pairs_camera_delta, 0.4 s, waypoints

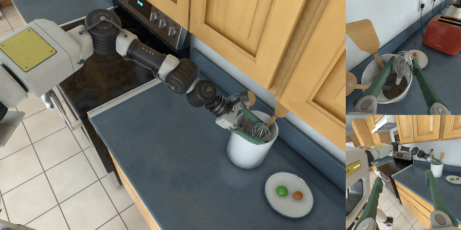R -157 348 321, 5 -71 70, 100 5 -3, 124. L 293 62 835, 82 51 24, -38 81 -44, 42. Camera 913, -1 -62 -79

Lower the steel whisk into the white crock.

R: position x=+0 y=+0 z=+0 | L: position x=+0 y=+1 z=+1 rotation rx=+0.0 ry=-0.2 rz=+0.2 grip=+35
